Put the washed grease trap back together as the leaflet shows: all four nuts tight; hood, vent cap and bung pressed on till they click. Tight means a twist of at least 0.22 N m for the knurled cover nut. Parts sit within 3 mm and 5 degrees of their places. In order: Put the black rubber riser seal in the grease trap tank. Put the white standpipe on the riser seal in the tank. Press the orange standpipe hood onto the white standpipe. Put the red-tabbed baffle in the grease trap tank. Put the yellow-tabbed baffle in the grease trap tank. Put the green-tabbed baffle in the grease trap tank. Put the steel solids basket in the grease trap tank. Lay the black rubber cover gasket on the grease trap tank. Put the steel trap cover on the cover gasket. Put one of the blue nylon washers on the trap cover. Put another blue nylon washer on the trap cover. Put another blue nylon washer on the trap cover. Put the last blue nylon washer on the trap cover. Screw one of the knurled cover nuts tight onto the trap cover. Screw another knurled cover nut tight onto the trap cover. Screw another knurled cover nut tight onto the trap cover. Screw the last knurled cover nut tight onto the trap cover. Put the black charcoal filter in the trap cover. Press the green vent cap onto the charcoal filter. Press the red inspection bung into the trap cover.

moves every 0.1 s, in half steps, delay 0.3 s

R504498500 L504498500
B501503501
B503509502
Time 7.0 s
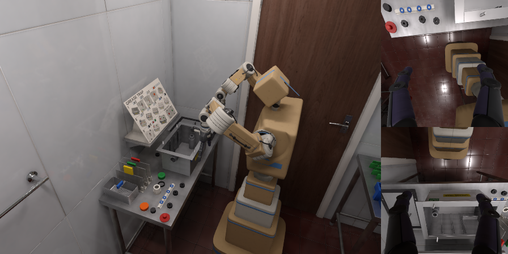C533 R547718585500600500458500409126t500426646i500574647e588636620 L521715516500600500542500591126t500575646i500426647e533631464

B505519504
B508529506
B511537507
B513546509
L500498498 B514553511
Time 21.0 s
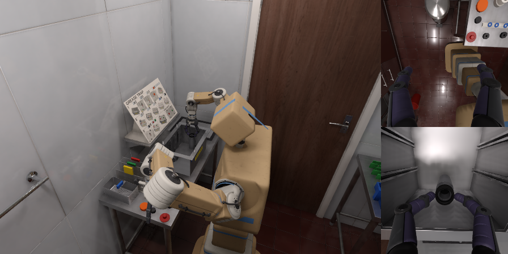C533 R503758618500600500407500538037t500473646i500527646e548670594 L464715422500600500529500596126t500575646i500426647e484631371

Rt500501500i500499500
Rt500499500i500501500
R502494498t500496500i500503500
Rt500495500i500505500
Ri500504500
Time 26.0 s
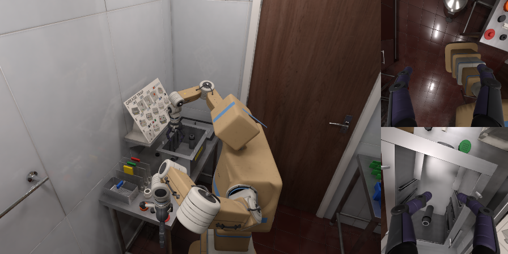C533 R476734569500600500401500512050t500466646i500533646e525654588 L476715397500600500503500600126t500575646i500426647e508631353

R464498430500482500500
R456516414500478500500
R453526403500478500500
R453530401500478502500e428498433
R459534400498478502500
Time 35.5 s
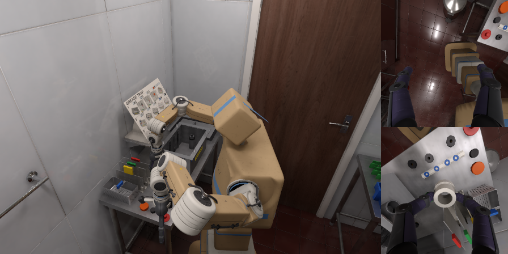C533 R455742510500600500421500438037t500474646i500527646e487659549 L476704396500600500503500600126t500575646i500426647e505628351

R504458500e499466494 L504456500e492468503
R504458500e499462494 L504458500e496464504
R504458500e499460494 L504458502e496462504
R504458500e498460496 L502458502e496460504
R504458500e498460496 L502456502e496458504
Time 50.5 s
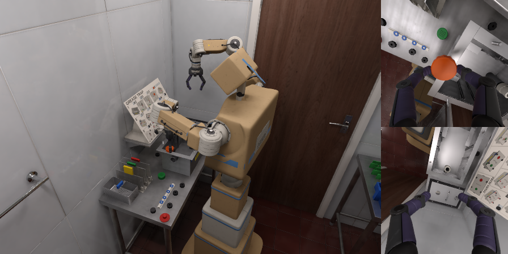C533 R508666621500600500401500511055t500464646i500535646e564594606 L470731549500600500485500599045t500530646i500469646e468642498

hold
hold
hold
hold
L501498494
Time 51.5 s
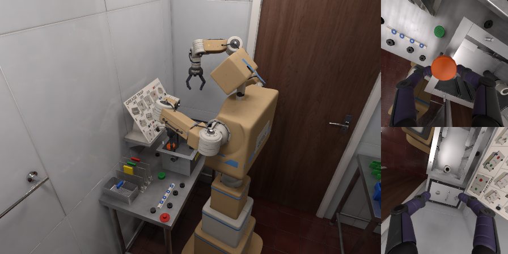C533 R508666621500600500401500511055t500464646i500535646e564594606 L470731550500600500486500599045t500530646i500469646e469641499

B502493496
B505482490
B508469484
B511458477
B513447472
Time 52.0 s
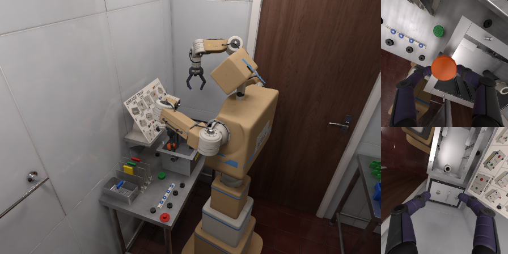C533 R510665623500600501401500513055t500464646i500535646e566594609 L472731553500600501487499599045t500530646i500469646e470641504

B515441468
B516437466
B515438466
B515439467
B513445470
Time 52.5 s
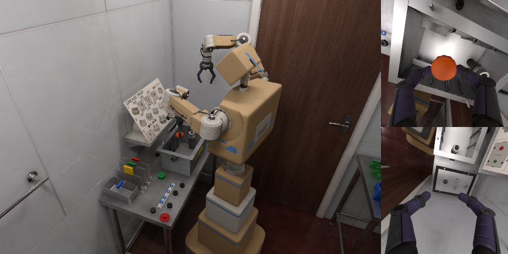C533 R532666656500600500403500523055t500464646i500535646e585594635 L487731590500600500497500600045t500530646i500469646e480641539

B511454475
B509464481
B506478488
hold
hold
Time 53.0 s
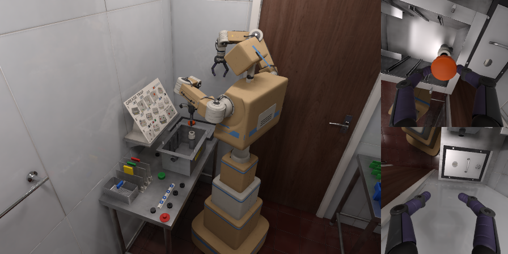C533 R557666684499600500405499532055t500464646i500535646e607594657 L505731623499600500507500600045t500530646i500469646e492641572

hold
hold
hold
hold
hold
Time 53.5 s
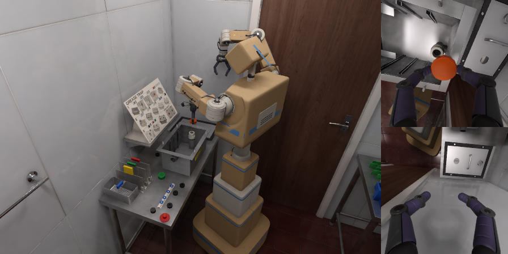C533 R558665685500600500406500533055t500464646i500535646e609594659 L506731624500600500508500600045t500530646i500469646e493641576

hold
hold
hold
L500496496500498500500
L498492498500492500500
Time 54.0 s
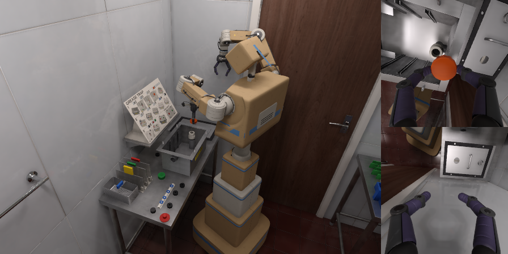C533 R558666686500600500406500533055t500464646i500535646e609594659 L506731625500600500508500600045t500530646i500469646e493641576

L494488497500484500500e502488500
L490494497500474500500e502488500
L488502497500468500500e502506502
L486508497500466500500e500516502
L491510493500466500500
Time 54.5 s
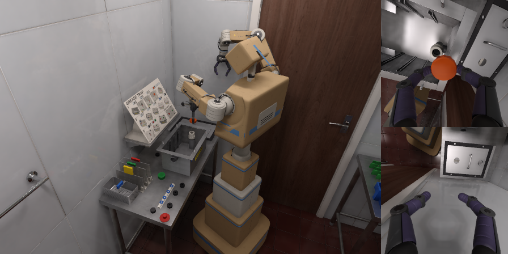C533 R558666686500600500406500533055t500464646i500535646e609594659 L504730625500600500494500600045t500530646i500469646e494640576

L495512489500464500500
L499510488502464500500e492504495
L501510484502466500500
L504508482500466500500
L505506484500464500500
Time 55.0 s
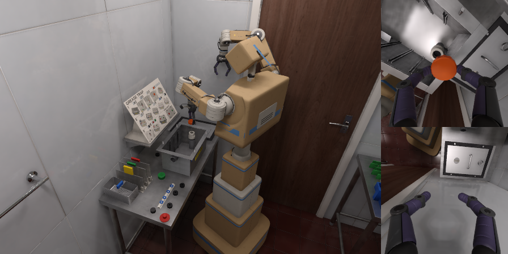C533 R558666686500600500406500533055t500464646i500535646e609594659 L502733624500600500465500594045t500530646i500469646e492642575

L507504489500464500500e500506500
L509502493500466500500e504498504
L511498495500466500500e506496505
L510500499500468500500
L510504501500468500500
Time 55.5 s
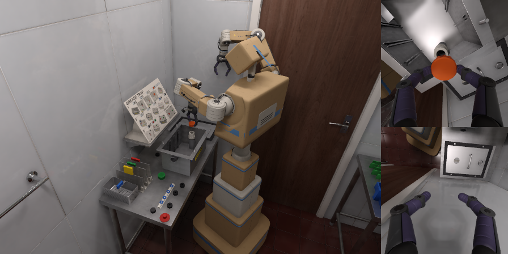C533 R558666686500600500406500533055t500464646i500535646e609594660 L504735622500600500437500578045t500530646i500469646e490644574

L506508501500476500500e509506509
L504514498500484500500e507504509
L500510496e506502505
L500504496
hold
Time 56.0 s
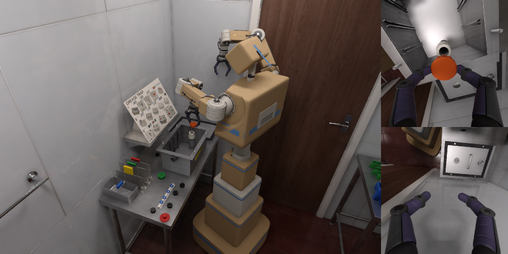C533 R558666686500600500406500533055t500464646i500535646e609594659 L506737622499600500421500561045t500530646i500469646e492645575

hold
L491510485502500498500
L482524474504500496500
L484534474
L491536485
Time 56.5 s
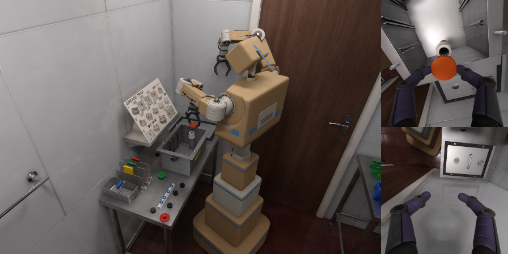C533 R558666686500600500406500533055t500464646i500535646e609594659 L505739622500600500420500560045t500530646i500469646e491645575

L499528494
L500520496
L502514496
L500514496
L500514498
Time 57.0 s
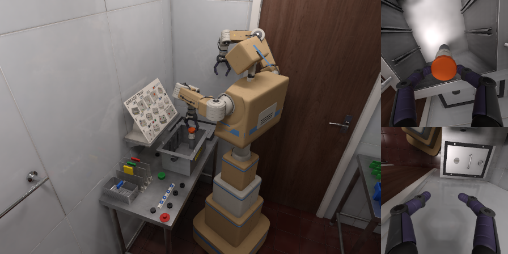C533 R558666686500600500406500533055t500464646i500535646e609594659 L503747619501600502420500560045t500530646i500469646e488651572

L500514498
L502514496
L500516496
L500516496
L500516496
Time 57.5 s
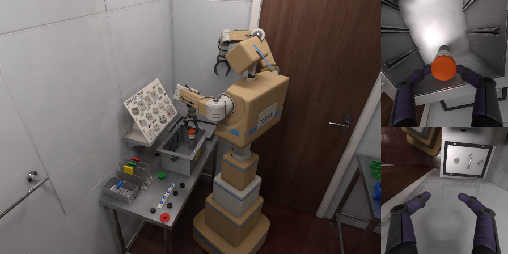C533 R558666686500600500406500533055t500464646i500535646e609594659 L503752619501600501420500560045t500530646i500469646e489654573

hold
L500512496
hold
hold
L500508496t500483496i500526493
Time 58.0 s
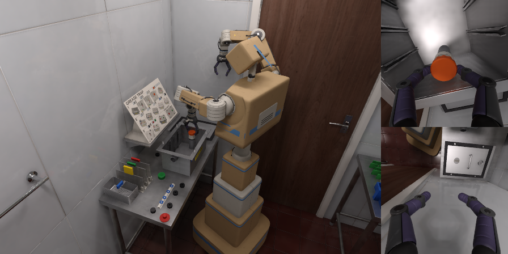C533 R558666686500600500406500533055t500464646i500535646e609594659 L503753619501600502420500560044t500530645i500469646e490655573

L500504496t500494499i500509499
L500500496t500501500i500499500
L500494496t500503500i500498500
L501484494t500505500i500496500
L501474494t500510500i500492500
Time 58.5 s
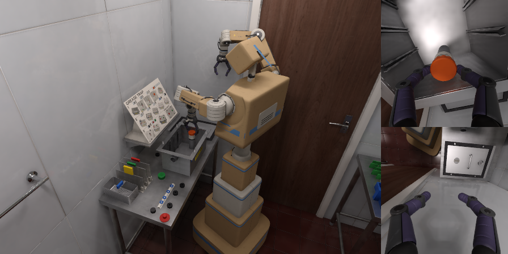C533 R558666686500600500406500533055t500464646i500535646e609594659 L503753619501600502420500560047t500530645i500467646e490655573

L502470496i500493500
L502474496i500496500
L500484496t500501500
hold
hold
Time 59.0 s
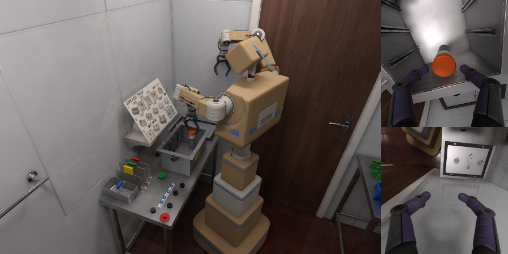C533 R558666686500600500406500533055t500464646i500535646e609594659 L503748619501600502420500560064t500541645i500460646e488651572

hold
L498478480500492500500t500488501i500512501
L496462459500484500500
L488458431500474500500t500488500i500512500
L482466410500466500500t500496500i500508500
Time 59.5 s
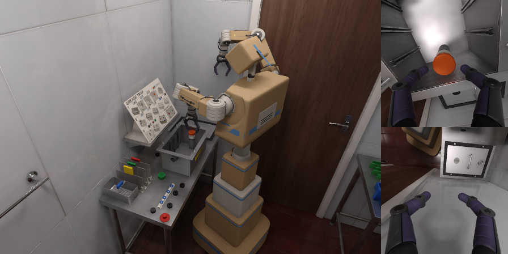C533 R558666686500600500406500533055t500464646i500535646e609594659 L503746618501600502419500559061t500538646i500461646e487650571

L473472397498462498500t500491498i500513497
L463478400498462498500t500495500i500505500e441484420
L453482405498462498500t500493498i500510497
L444486410498464500500t500483494i500524491
L436488414498462500500t500496499i500507498
